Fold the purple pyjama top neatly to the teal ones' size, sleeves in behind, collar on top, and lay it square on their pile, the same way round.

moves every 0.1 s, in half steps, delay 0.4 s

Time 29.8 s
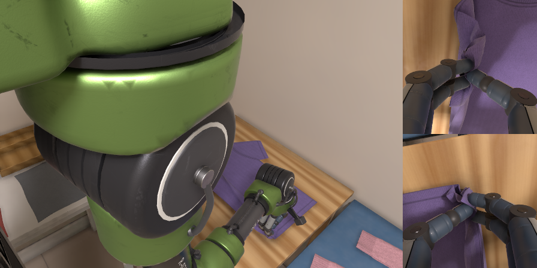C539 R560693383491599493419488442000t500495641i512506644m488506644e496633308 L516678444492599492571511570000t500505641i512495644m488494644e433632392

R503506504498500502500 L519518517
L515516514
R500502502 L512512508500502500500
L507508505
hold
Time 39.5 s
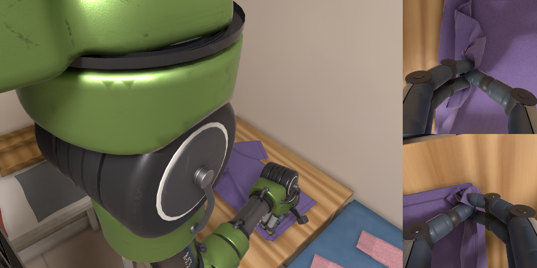C539 R562695384488599491420486442000t500495641i512506644m488506644e499633312 L524684451490599490571514569000t500505641i512495644m488494644e443629399

R500508500 L507526507
R500508500 L507528507
R500508500 L507528507
R500508502 L507528507
R500506502 L508528509
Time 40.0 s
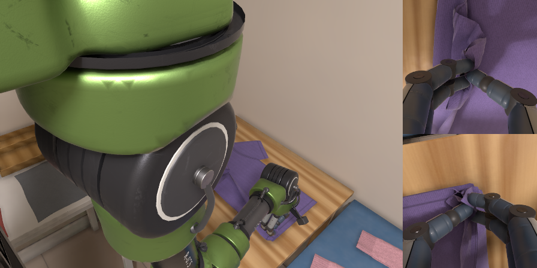C539 R562696384488599491420486442000t500495641i512506644m488506644e499633312 L525688452490599490571514569000t500505641i512495644m488494644e444629399

R500506502t500522487 L510526508
R500506500 L507524507
R500506500 L507522505
R500506500t500522486m500481490 L505518503
Ri500481490 L503512504
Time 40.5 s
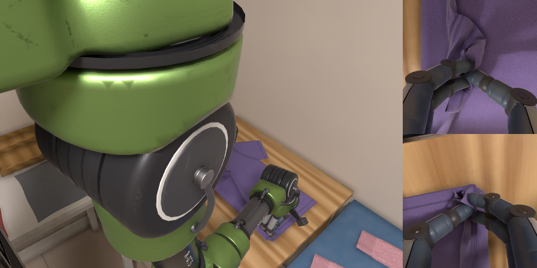C539 R562698385488599491420486442000t500495641i512506644m488506644e500632312 L527693454490599490571514569000t500505641i512495644m488494644e446628401

hold
hold
hold
hold
hold
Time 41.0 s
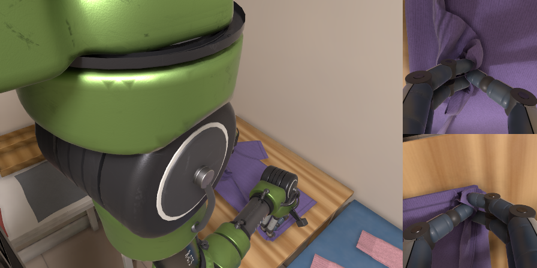C539 R562699385488599491420486442000t500495641i512506644m488506644e500632313 L528697455490599490571514569000t500505641i512495644m488494644e448627402

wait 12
R500498498 L498496498
L495490495
R497494496502500500500 L492480491
R497492494 L488470488502500498500
R495490495502498498500 L483462485
R495490493 L479456481
R493490493502500498500 L476454480502500498500
R493490493502500498500 L474456478504498497500
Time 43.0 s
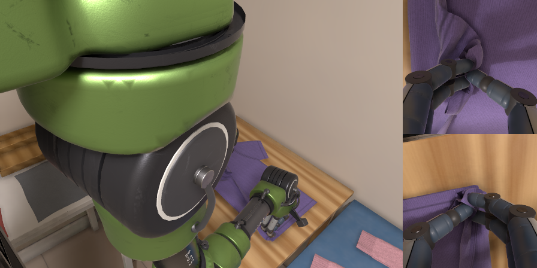C539 R562699385489599492420486442000t500495641i512506644m488506644e500632313 L527696454490599490571514569000t500505641i512495644m488494644e448627402

R493490493 L472460477
R493490493502500498500 L469462475504498497500
R493492493502500498500 L467466473
R493492493502500498500 L464472470504500497500
R490494492502500498500 L462476468
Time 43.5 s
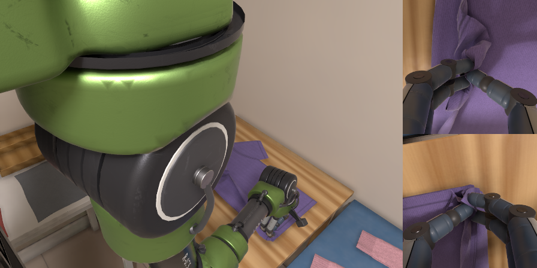C539 R562697384490599493420487442000t500495641i512506644m488506644e499633311 L524688451492599492571511569000t500505641i512495644m488494644e443629398

R490494492502500498500 L460482466504500497500
R490494492502500498500 L459484464
R490496492502500498500 L457488465502500498500
R490498492502500498500 L459490464502500498500
R490498492 L462494468502498498500
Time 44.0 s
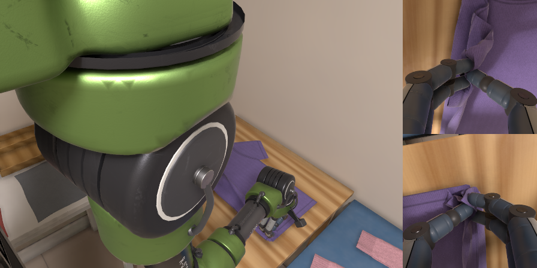C539 R560696383491599494420489441000t500495641i512506644m488506644e497633309 L518683446494600494571509570000t500505641i512495644m488494644e435632393

L469494475
R495498495 L477496482
hold
R498498498
hold
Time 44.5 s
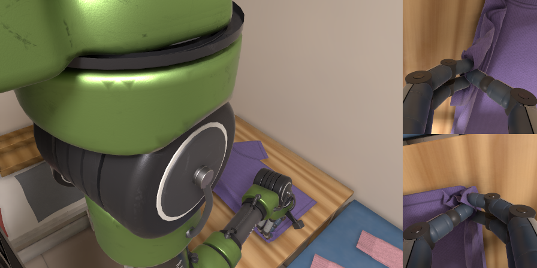C539 R559695382492600495420491441000t500495641i512506644m488506644e495634307 L510681440496600496571506570000t500505641i512495644m488494644e426634388

hold
hold
hold
hold
hold
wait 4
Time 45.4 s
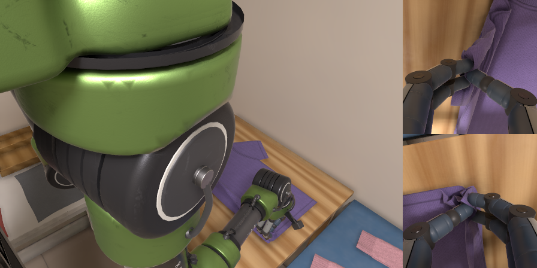C539 R558695381493600495420491441000t500495641i512506644m488506644e495634306 L508681438496600496570506571000t500505641i512495644m488494644e423634386

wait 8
R497500496502500498500 L495498497502500498500
R495498497 L490496492
R493498493 L483494485
R488498492502500498500 L476492480502500498500
R488498490504500497500 L471494475
R486498490503500495500 L467494473502500498500
R486498488503500495500 L467498471502500498500
R486500488503500495500 L467500471504500497500
R486502488503500495500 L469506471
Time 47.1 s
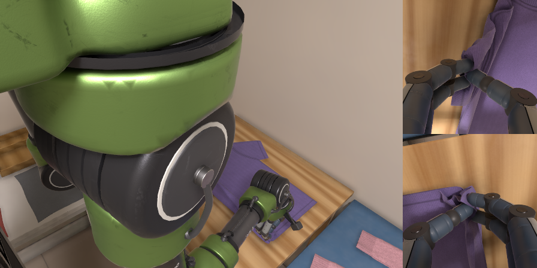C539 R558695381494600496419492441000t500495641i512506644m488506644e494634305 L506680436497600497571505571000t500505641i512495644m488494644e421634385

R486504490503500495500 L469512471504498497500
R486504490503500495500 L471516475
R486506488503500495500 L471522475502498498500
R488506488503500495500 L472524477502500498500
R488506490503500495500 L474526478502500498500
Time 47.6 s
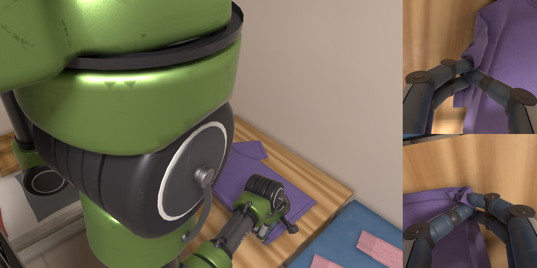C539 R555695379497600498419496441000t500495641i512506644m488506644e491634301 L500680431498600498571502571000t500505641i512495644m488494644e413634380

R490506492 L479522481502500498500
R493504493 L485516486
L490510492
hold
hold
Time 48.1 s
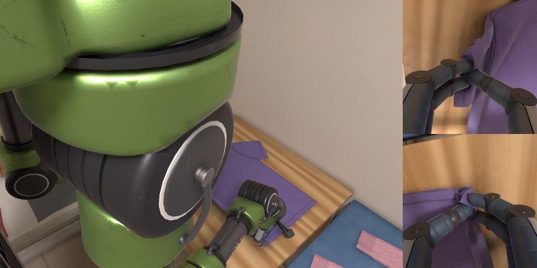C539 R553696377499600500419499441000t500495641i512506644m488506644e488634298 L495684427500600500570500571000t500505641i512495644m488494644e406633377

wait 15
L500498500
L502498502
R500498500 L505498505
R502498502 L510498508
R503496504 L514496512
R505496503498500502500 L519494515500500502500
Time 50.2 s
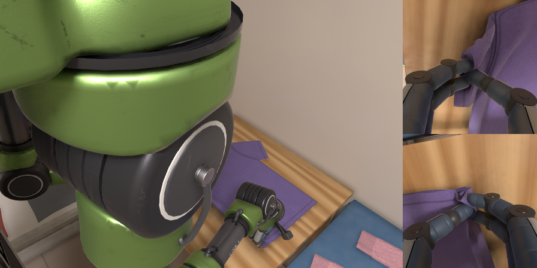C539 R553697376500600500419500441000t500495641i512505644m488506644e487634297 L494686426500600500570500571000t500505641i512495644m488494644e403633376

R507496505 L523494518498500502500
R507496505 L526494524
R507496505498500502500 L529494525498500502500
R507496505 L531494527498500502500
R509496505496500503500 L531494527498500502500
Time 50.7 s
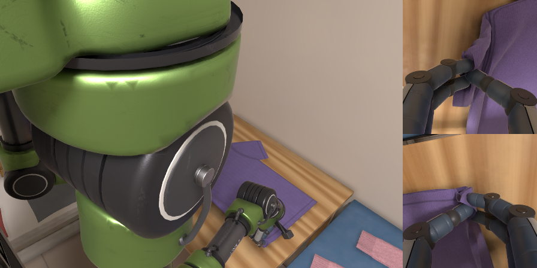C539 R553697377500600500419500441000t500495641i512505644m488506644e488634297 L496686427500600500570500571000t500505641i512495644m488494644e406633377

R509496507 L533496529496502503500
R509496507498500502500 L533498529
R510496508499500504500 L533500529496502503500
R507498507 L533500529
R507498507497500505500 L531502527498500502500
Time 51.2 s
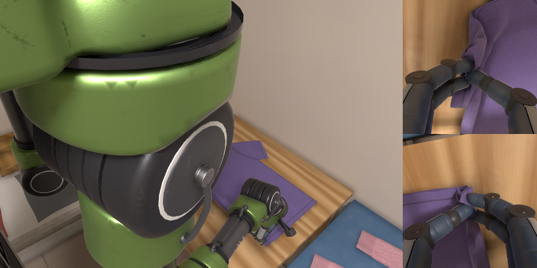C539 R554696378498600499419498441000t500495641i512505644m488506644e489634300 L501685432499600499570502571000t500505641i512495644m488494644e413634381

R507498507 L533504529498500502500
R509498507 L533506529498500502500
R509500507498500502500 L533508529498500502500
R509502507498500502500 L533510527498500502500
R509502507498500502500 L531510527498502502500
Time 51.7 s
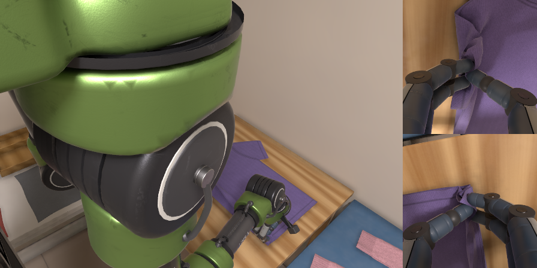C539 R556696380496600497419495441000t500495641i512505644m488506644e491634302 L508685438497600497571505571000t500505641i512495644m488494644e422634385

R507502507498500502500 L531512525498502502500
R507502507496500503500 L531514527498502502500
R507502507 L529516525496500503500
R507502507496500503500 L529518525
R507502507 L529518525498500502500
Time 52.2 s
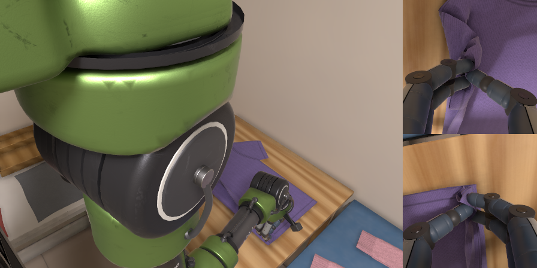C539 R558696381494600496419493441000t500495641i512505644m488506644e494634305 L514687443495600495571507570000t500505641i512495644m488494644e430633390

R507504505499500504500 L528520523498500502500
R507504505 L528520523498500502500
R507504507499502504500 L528520523498500502500
R507504507 L526520522498502502500
R505504505498500502500 L526520520
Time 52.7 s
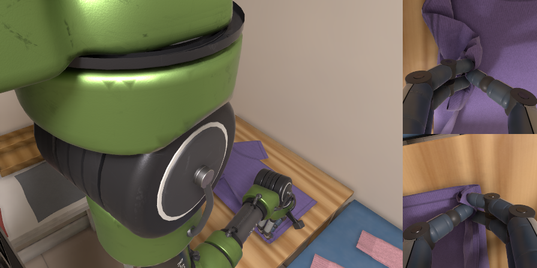C539 R560697383492600494420490441000t500495641i512505644m488506644e496633308 L520690448493600493571510570000t500505641i512495644m488494644e437631395

R505504505498500502500 L521518519498502500500
R503504504 L517514515498500500500
R503502504 L512512512
L510508508
L507506505
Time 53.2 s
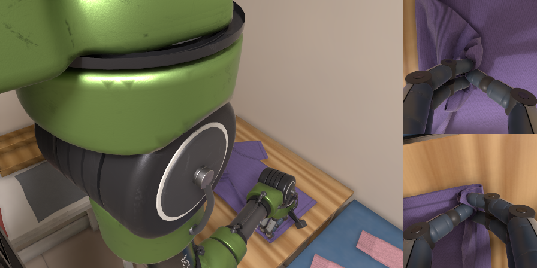C539 R561698384490599493419488442000t500495641i512505644m488506644e498633310 L526694453491599492571512569000t500505641i512495644m488494644e445629400

R500500500
L500500500500500500500
hold
R498500498498500500500
hold
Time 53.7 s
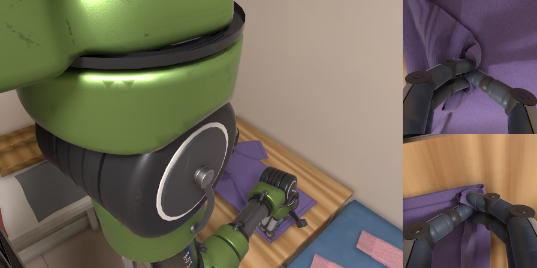C539 R562698385489599492420487442000t500495641i512505644m488506644e499633312 L528697455491599491571513569000t500505641i512495644m488494644e448627402

hold
R500498498500500500500 L500498500
hold
R500498500t500515492i500488495m500487494 Lt500485492i500512494m500513494
R502498502t500500499i500501500m500500499 L502498502t500499500i500499500m500500499
Rt500489504i500509503m500509503 Lt500511504i500490503m500491503
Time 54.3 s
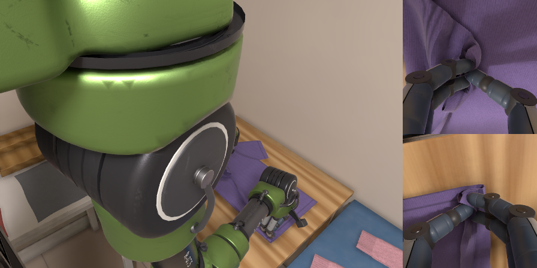C539 R562699385489599492420486442000t500495641i512505644m488506644e499633312 L529697455490599491571513569000t500505641i512495644m488494644e449626403

R503500504t500488504i500511503m500510503 L503498504t500512504i500489503m500490503
R503500504t500485504i500513502m500513502 L503498504t500516504i500486503m500487503
R505500503t500493502i500507501m500506501 L505498503t500507501i500493501m500494501
R505498503t500495500i500505500m500505500 L505498503t500505500i500495500m500495500
R505498503t500497500i500503500m500503500 L505498503t500502500i500497500
R505498503t500497500i500503500m500504500 L505498503t500503500i500497500m500497500
